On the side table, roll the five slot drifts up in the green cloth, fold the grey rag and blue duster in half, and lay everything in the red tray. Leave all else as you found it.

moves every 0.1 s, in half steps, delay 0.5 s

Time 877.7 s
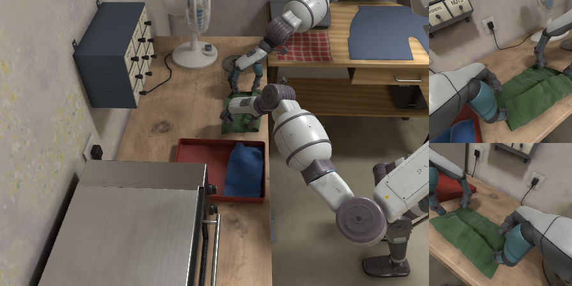C548 R517746551493598480401490487049t521523653i530593655m506593655e633681641 L511746505497598521595509470050t521477653i530407655m506407654e582716378

R471500498507496498500 L476500504492504498500
R471502498507498498500 L476502506492502500500
R474508497509498496500 L480512505490500499500
R476514498511500497500e468496481 L482514504488500499500
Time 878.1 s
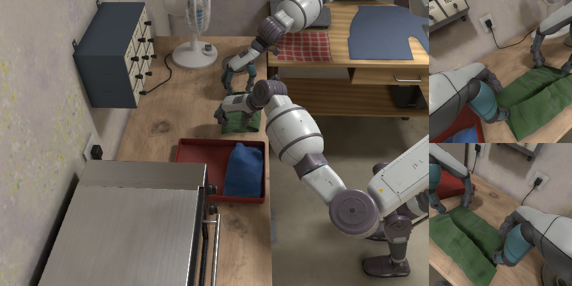C548 R511746550496599484401494485049t521523653i530593655m506593655e627681638 L506746506499599516595506468050t521477653i530407655m506407654e578713382

R484518498511500497500 L489516503490500499500
R490518497511500497500 L493514502492500500500
R496514499 L498514501
R498510499 L499508502
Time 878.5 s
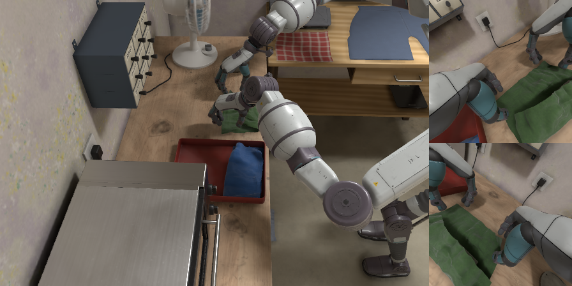C548 R506747550499599490402497483049t521523653i530593655m506593655e621681634 L501747506500600509594503466050t521477653i530407655m506407654e574711387

L500506500
hold
L500500500
hold
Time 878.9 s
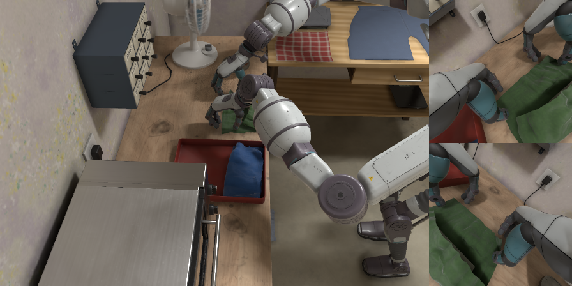C548 R503750550501600496402500483049t521523653i530593655m506593655e616681631 L499751507501600503594500466050t521477653i530407655m506407654e573710390

R500500500501502498500t500502500i500498500m500498500 Lt500498500i500503500m500502500
R496498499505508489500t500505500i500495500m500495500 L500496500t501497500m500501500
R492496498510514480500m500495500 L499492498t501490499i500507499m500503500
R490494497509518474500t500504500i500495500m500495500 L495486495t501500500i500501500m500500501
R490494497506522469500t500501500i500499500m500499500 L494482492499500498500t500501500m500501500
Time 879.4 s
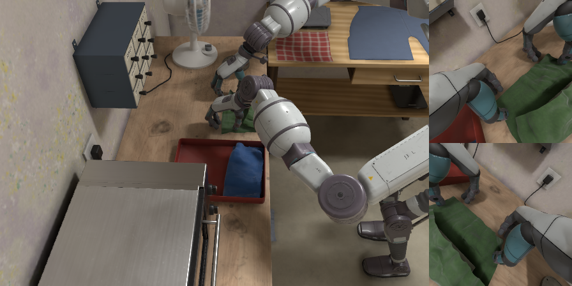C548 R503751550501600497401500483049t521523653i530593655m506593655e616682631 L499751507501600504594500466050t521477653i530407655m506407654e573711390

R490494499503524466500t501507499i500495499m500497499 L492480490501500490500
R492498500501524467500t500501500i500499500m500499500 L489484489503500480500
R494500500500524471500t500504500i500497500m500498500 L487488486505498474500
R498500499498522477500t501510498i500493499m500496499e468490473 L487490486504498470500e484478512
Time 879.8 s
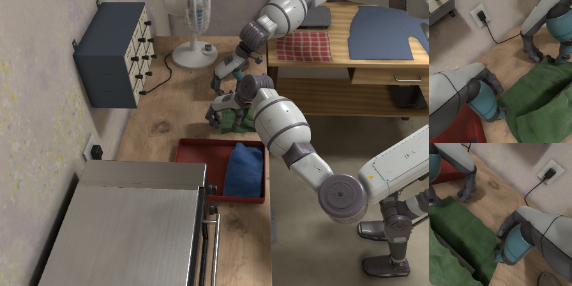C548 R502750550513599500401513492039t521528653i530588655m506588655e609680627 L499750506501600504594501466040t522471653i530412654m506409655e573710390

R509498498500514485500t500499500i500501500m500501500 L487492486505498468500
R517498498 L487490486504498470500
R521500498 L491492487503498472500
R519498499 L492492490504500478500
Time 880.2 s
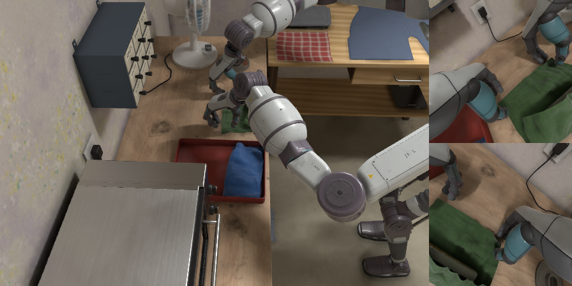C548 R502749550536593496407536509034t522531653i530585654m506586654e600679619 L497746504513599505594490466044t522474653i530410655m506409654e571707391

R513498499 L493494494502500484500
R508498500 L495498495501498488500
hold
L499500498501500498500
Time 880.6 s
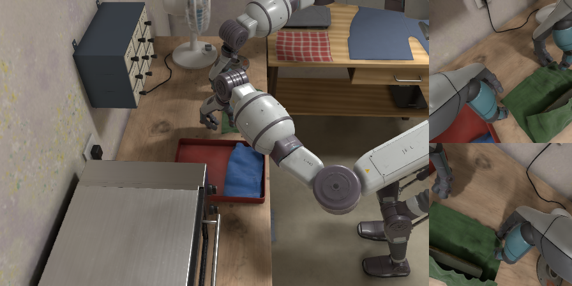C548 R505749549542591493410542515034t522531653i530585654m506586654e599678618 L496745501534594508589470467044t522474653i530410655m506409654e568704394

hold
hold
R504502499503510513500
R509504498505520526500
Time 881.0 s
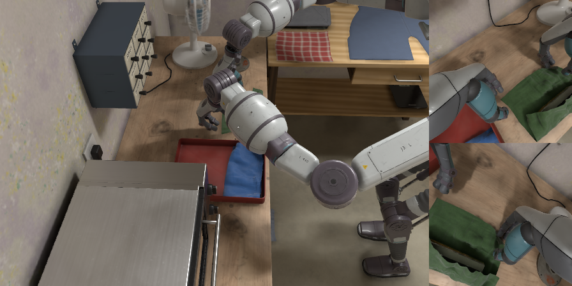C548 R507749549541591494410542514035t521530653i530586654m506587654e600678619 L495744500543590509586462467044t522474653i530410655m506409654e567703397

R513506497506524533500
R512504495508522531500
R510506494509520527500
R505506495508518523500
R503506497505512514500
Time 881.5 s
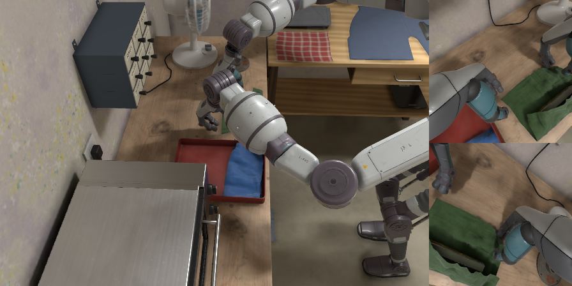C548 R507749549536593493409536519035t521530653i530586654m506587654e603679622 L495744500543590509586462467044t522474653i530410655m506409654e567703397

hold
hold
hold
R499500502t500502500i500498500m500497500
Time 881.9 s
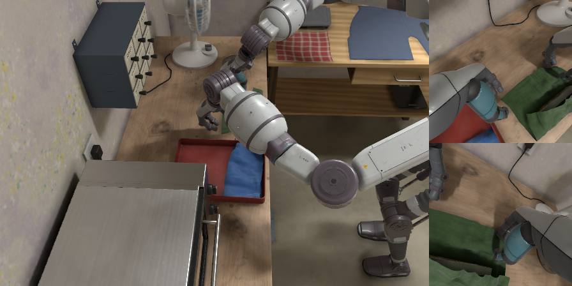C548 R508750549514599495408515536035t521530653i530586654m506587654e607681625 L495744500543590509586462467044t522474653i530410655m506409654e567703397

R498500501501498498500t500503500i500496500m500495500
R497498503i500496500e496490499
R496498501499500496500t500503500i500496500m500495500
R495498503i500496500m500495500
R497502503497500495500t500503500i500496500m500495500
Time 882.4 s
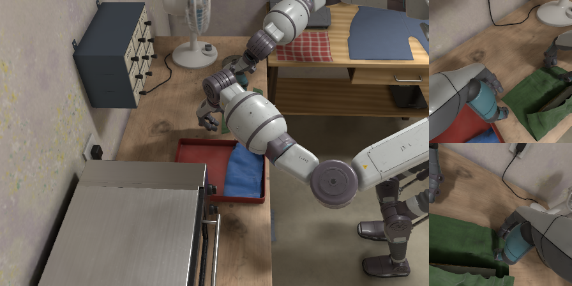C548 R508751548510599496409511539035t521530653i530586654m506587654e607682625 L495744500543590509586462467044t522474653i530410655m506409654e567703397

R497500503497500495500i500496500m500495500
R495500503497500495500t500503500i500496500m500495500
R495498503499500496500t500503500i500496500m500495500
R495498503499500496500t500503500i500495500m500495500
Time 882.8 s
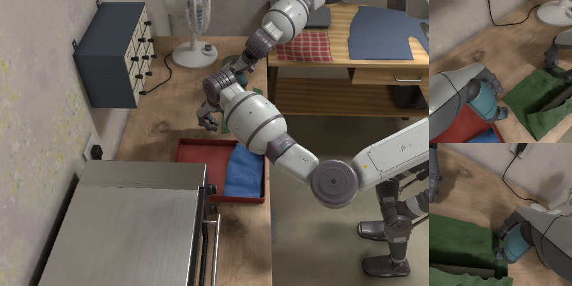C548 R508750549512599495409513539026t522534653i530581654m506580654e606681624 L495744500543590509586462467044t522474653i530410655m506409654e567703397

R495500503499500496500t499503500i500495500m500495500
R495500503497500495500t499503500i500495500m500495500
R495500503t500503500i500495500m500495500
R495500503499500498500t500504500i500495500m500495500
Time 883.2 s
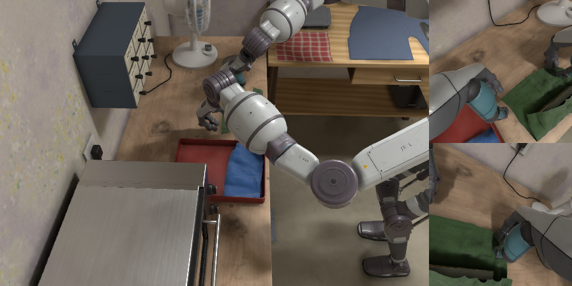C548 R507751549515599494409516538018t522537653i530576654m506574654e606680624 L495744500543590509586462467044t522474653i530410655m506409654e567703397

R498500501499500498500i500495500m500495500
R498498499t500504501i500495500m500495500
Rt500504501i500494500
Rt500505500
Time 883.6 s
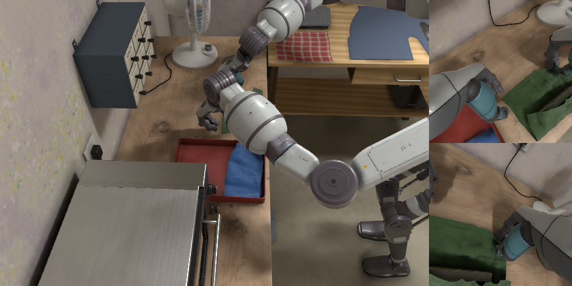C548 R506750550518598492410520538008t521540653i530570655m506568655e605680623 L495744500543590509586462467044t522474653i530410655m506409654e567703397

Rt500507500
Rt500508499
Rt500507498i500495498m500498499
Rt502516495i499489496m500496498
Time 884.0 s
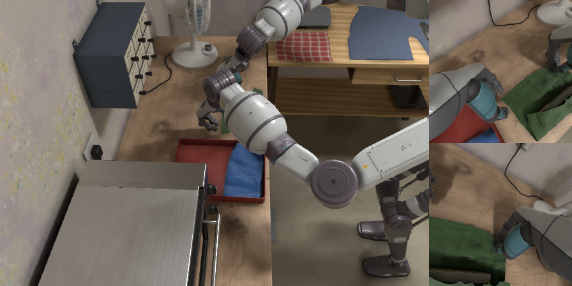C548 R506750550520598492410521538000t521544653i530564655m506562655e605680623 L495744500543590509586462467044t522474653i530410655m506409654e567703397

Rt502523491i499484494m501493496
Rt503526490i499484493
hold
hold
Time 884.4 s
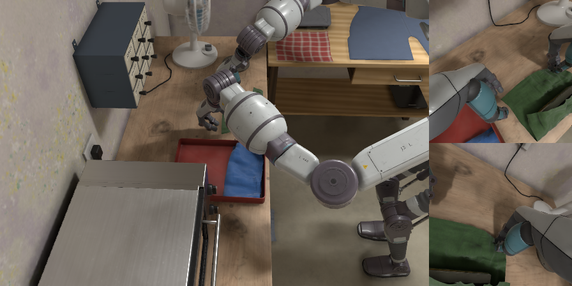C548 R506750550520598492410521538000t521547655i530563655m506561655e605680623 L495744500543590509586462467044t522474653i530410655m506409654e567703397

R501496502501496498500
R503490505499492498500
R502486507495488496500
R500484508491482494500
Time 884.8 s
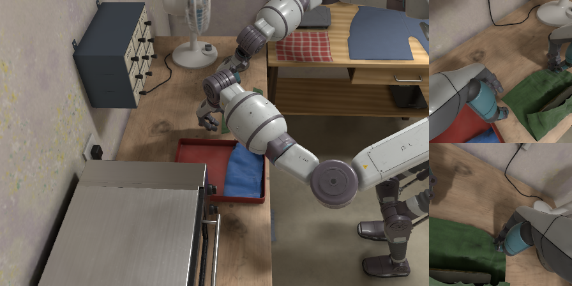C548 R506750550519598492410521538000t521548654i530562655m506558653e605680623 L495744500543590509586462467044t522474653i530410655m506409654e567703397

R499482510489478493500
R501480511488476492500
R506480508488474492500
R509478506489474495500
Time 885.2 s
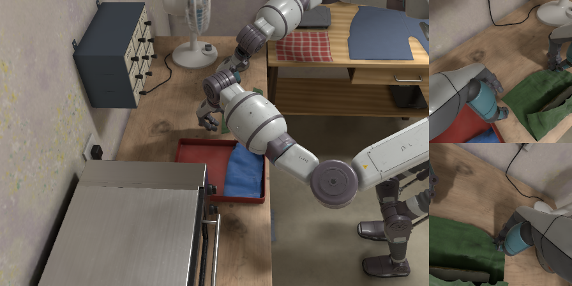C548 R506749550521597492409522534000t521548654i531562655m506559653e606679624 L495744500543590509586462467044t522474653i530410655m506409654e567703397

R513478506490478497500e518488517
R515480506492480500500e518488517
R514484502492484500500
R510490501494490498500
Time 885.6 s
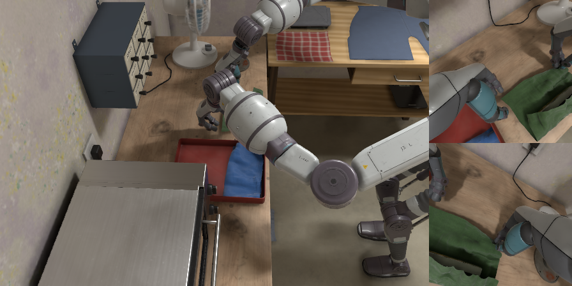C548 R507745552527595488406529517000t521548654i531562655m506559653e608678626 L495744500543590509586462467044t522474653i530410655m506409654e567703397

R504494499
L500500500
hold
hold
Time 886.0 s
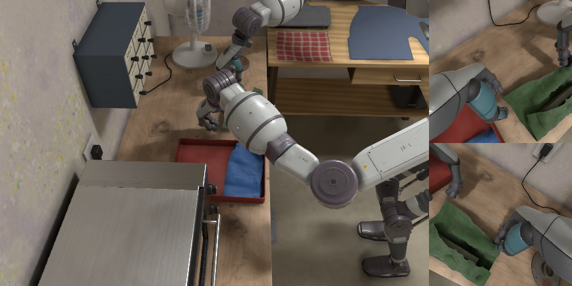C548 R510741553530594487405531499000t520549653i531562655m506559653e612676630 L495744500543590509586462467044t522474653i530410655m506409654e567703397

hold
L502506509492496500500
L503514519482492499500
L504518524483494493500
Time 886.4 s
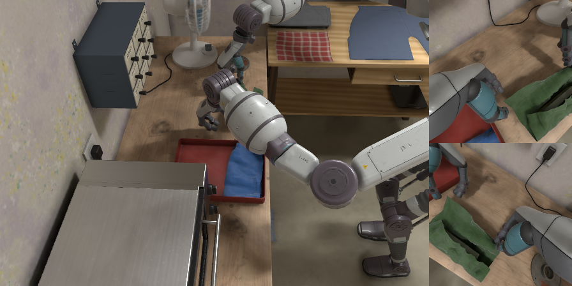C548 R510739553531594486405531496000t520549653i531562655m506559653e612676630 L495744500543590509586462467044t522474653i530410655m506409654e567703397

L503516519489498487500
L508512510495500486500
L515506506497500489500
L522504502
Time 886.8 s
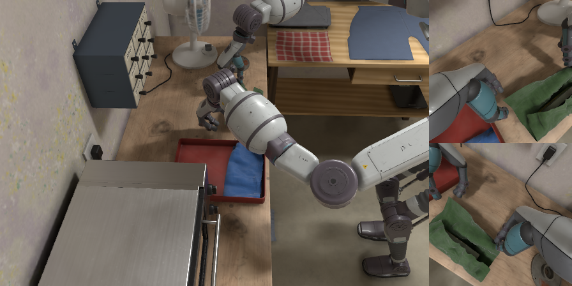C548 R511739553531594486405531496000t520549653i531562655m506559653e612676630 L495744501543590507587461470044t522474653i530410655m506409654e565702400

L526500503
L525498501e504500485
L521496499
L515492498
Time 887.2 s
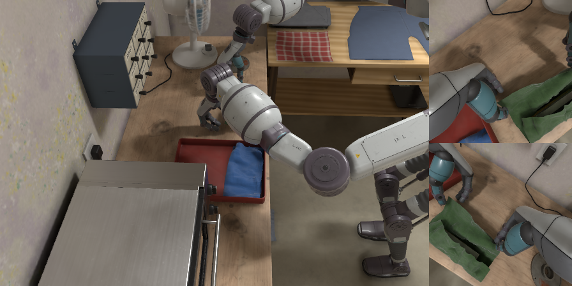C548 R510740553531594486405531496000t520549653i531562655m506559653e612676630 L497748504550586501584452474044t522474653i530410655m506409654e563701406

L511492499
L506492500
L504494499
hold
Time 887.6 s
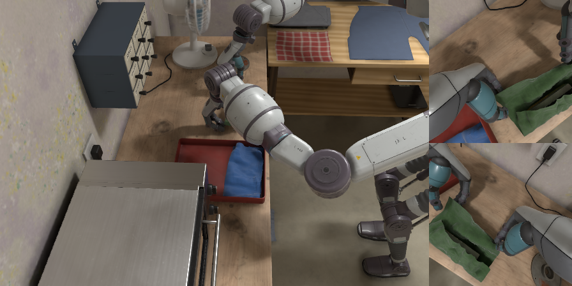C548 R511739553531594486405531496000t520549653i531562655m506559653e612675630 L502747505551586500583451475044t522474653i530410655m506409654e564702403

L500498500
hold
hold
hold
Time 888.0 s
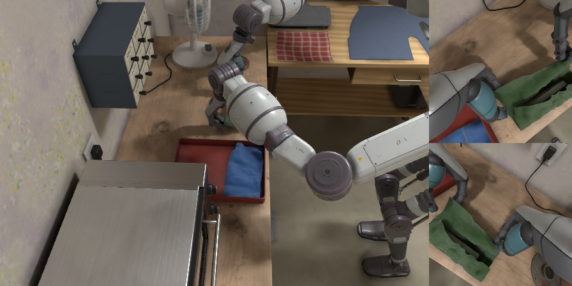C548 R510739553531594486405531496000t520549653i531562655m506559653e612676630 L504746504551586501583451475044t522474653i530410655m506409654e565702402

hold
hold
hold
hold
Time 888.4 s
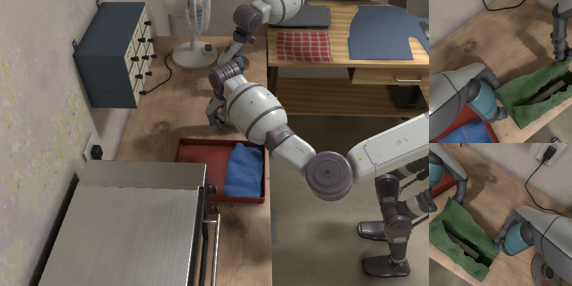C548 R510739553531594486405531496000t520549653i531562655m506559653e612676630 L505745504551586501583450475044t522474653i530410655m506409654e565702402

hold
hold
hold
L500500500501502498500t500499500i500503500m500502500
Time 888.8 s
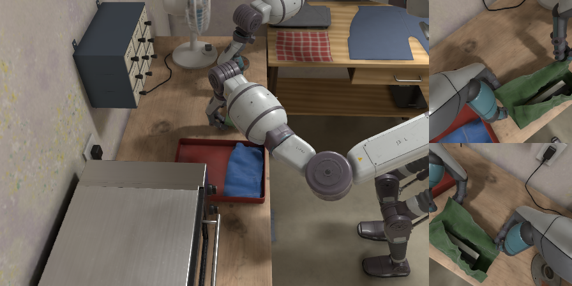C548 R510739553531594486405531496000t520549653i531562655m506559653e612676630 L505745504551586501583450475044t522474653i530410655m506409654e565702402

L498500501t500496500i500506500m500505500
L495500503
L495502503i500506499m500505500
L495502503t500497500i500506499m500505500
L495502503i500505500m500505500
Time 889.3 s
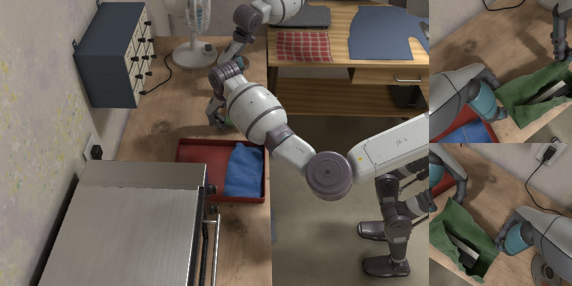C548 R510739553531594486405531496000t520549653i531562655m506559653e612676630 L505745504552586501583450475044t522474653i530410655m506409654e564702403

L495502505t500497500m500505500
L496504505t499497500i500504500m500505500
L496502505t499497500i500505500m500505500
L495502505t500496500i500505500m500505500
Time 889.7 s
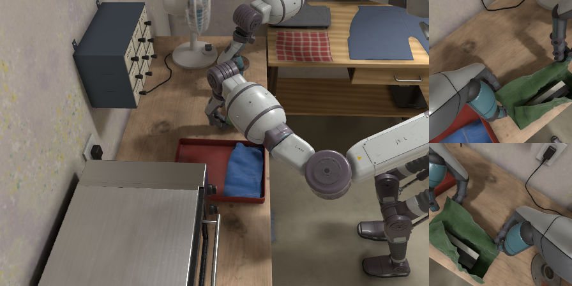C548 R510739553531594486405531496000t520549653i531562655m506559653e612676630 L504746505552585500582450474034t522470653i530418654m506415654e564702404

L495502503t500496500i500505500m500505500
L496504501t500496500i500505500m500505500
L496502501t500496500i500505500m500505500
L495502503t500496500i500505500m500505500
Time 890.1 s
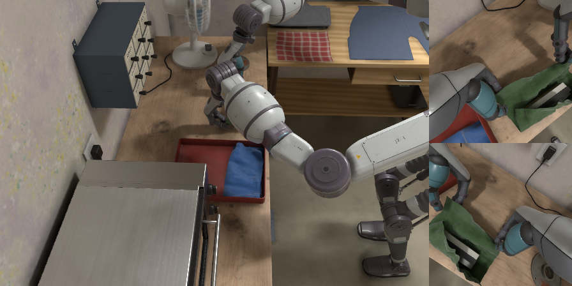C548 R510739553531594486405531496000t520549653i531562655m506559653e612676630 L503746506552585500582450474024t521467653i530423654m506422654e564702405

L495502503t500496500i500505500m500505500
L496504501t500496500i500506500m500505500
L496502501t500496501i500506500m500505500
Lt500496500i500505499m500505500
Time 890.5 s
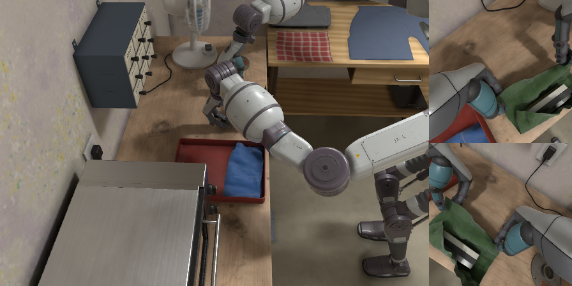C548 R510739553531594486405531496000t520549653i531562655m506559653e612676630 L502747506552585500582450474013t521462653i530429655m506428655e564702406

Lt500495500m500505500
Lt500493500
Lt500494498i500504499m500501499
Lt502485496i500509497m500504498
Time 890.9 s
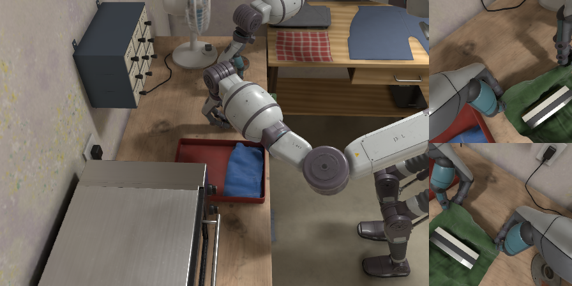C548 R510739553531594486405531496000t520549653i531562655m506559653e612676630 L501747507552585500582450474003t522457653i530435655m506434655e563701407

Lt503478492i499514494m500506497
Lt503475491i499516493m501507497
Lt503476491
hold
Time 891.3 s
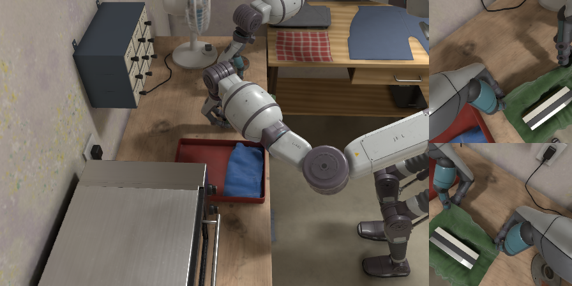C548 R510739553531594486405531496000t520549653i531562655m506559653e612676630 L501747507552585500582450474000t521455654i530438655m506440655e563701407

Li495513494
hold
Li496514494
L501500498
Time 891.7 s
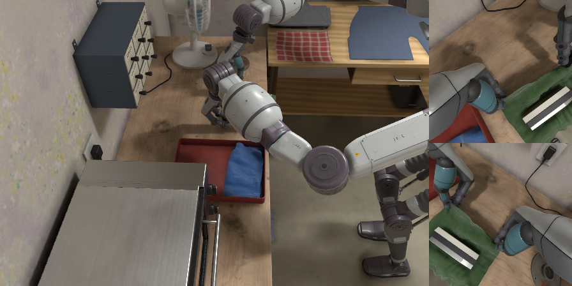C548 R510739553531594486405531496000t520549653i531562655m506559653e612676630 L501747507552585500582450474000t521453653i533440654m506441654e563701407

R496502501498498501500 L503498497
R489506503498498499500 L505498497499498502500
R484512504500496492500 L502502501
R479518502501496488500 L498506501i501517493
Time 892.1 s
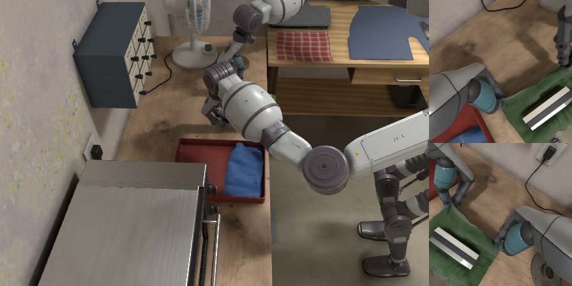C548 R510739553531594486405531496000t520549653i531562655m506559653e612676630 L501747507552585500582450474000t519453653i528437655m507441654e563701407

R477524502502496486500 L492508500
R477528502502496486500 L492508500
R479528502502494486500 L494508500
R481526501502494486500 L496506501
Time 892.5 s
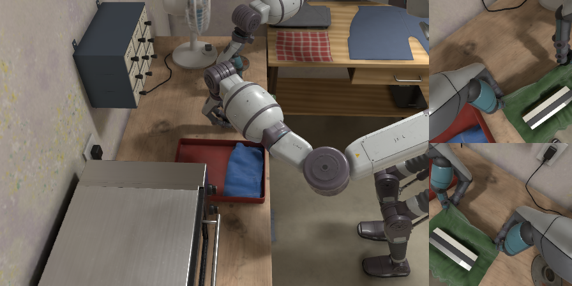C548 R509740553534593486406533494000t520549653i531562655m506559654e610676628 L501747506551586501583450475000t520453653i528437655m507441654e564702406

R484524500504496486500 L496506501
R484518500503496490500 L494504500
R485510500502498494500i498484493 L494504500
R487506501 L492502500
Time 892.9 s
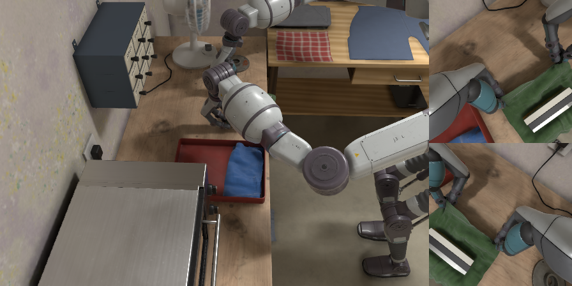C548 R504746554544589488410543491000t520549653i531562655m506559654e603678622 L500749507552586501583450475000t520453653i531439655m507440654e564702407

R489502503 L489500501
R487500503 L485498500
R485498502 L485500500
R485500500 L485502500
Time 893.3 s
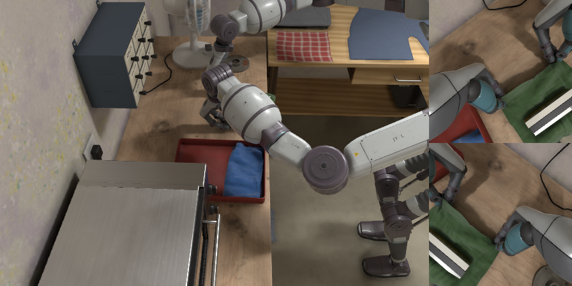C548 R501750554551586490414550489000t520549653i531562655m506559654e597680616 L499750507552586501583450475000t520453653i531439655m507440654e563702408

R489500501 L489500501
R493500502e495492496 L494498500
L496500499
hold
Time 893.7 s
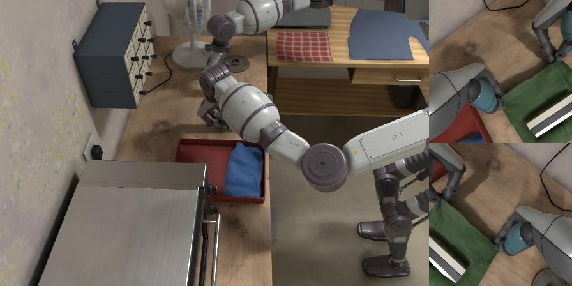C548 R499750554551586490414550489000t520549653i530563655m506559654e596680614 L496750507552586501583450475000t520453653i531439655m507440654e563701410

hold
hold
R504500499502496507500 L506498500499504504500
R511498497503494513500 L515496498499508510500
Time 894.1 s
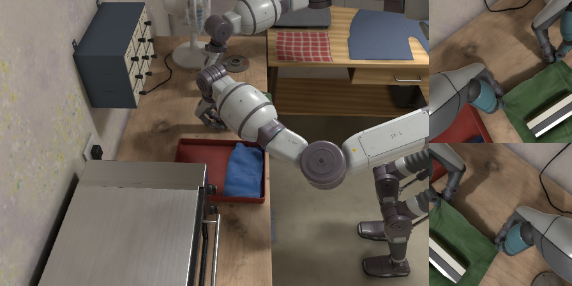C548 R497750554551586490414550489000t520549653i530563655m506559654e594679613 L494750507552586501583450475000t520453653i531439655m507440654e562701411

R518496496504490518500 L521496499499510518500
R522496496504488522500 L523496500500512523500e512506458
R524500496504486524500 L523500500499514525500e512506456
R524506496502488523500 L523504498499512525500e513508458
R519506497502490521500 L519508499501510521500
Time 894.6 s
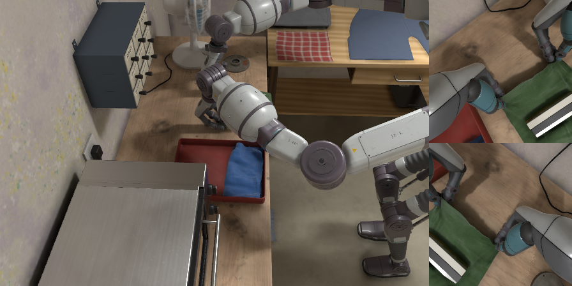C548 R497750554548587492413547488000t520549653i530563655m506559654e596679615 L495750507550587499583452473000t520453653i531439655m507440654e563701409

R515506498502492517500 L515508498502508515500
R510504501 L511506499
R504504501 L504504499501502502500
hold
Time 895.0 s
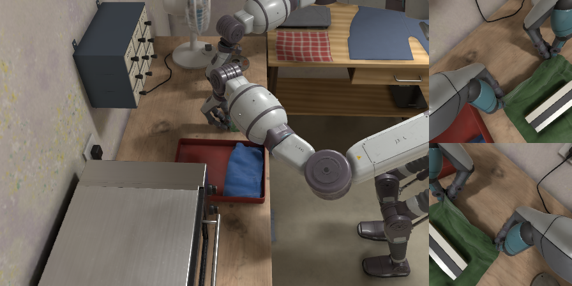C548 R501750553534594498407533482000t520549653i530562655m506559653e604679623 L499750507534594495588467466000t520453653i531439655m507440654e565703400

R500502500
hold
hold
hold
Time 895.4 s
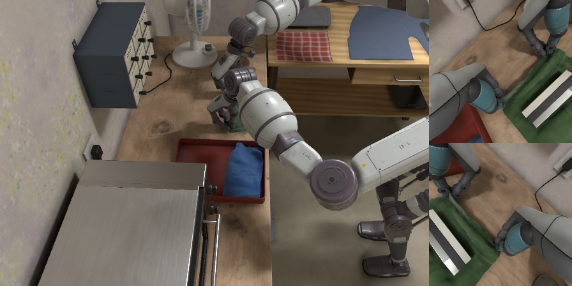C548 R504751553525597501405524478000t520549653i530562655m506559653e608680626 L502751507525597495589475462000t520453653i531439654m507440654e567704397

R501506502 L502504501
R502510501 L502508499
R502512501 L502512499
R502510501 L502510499
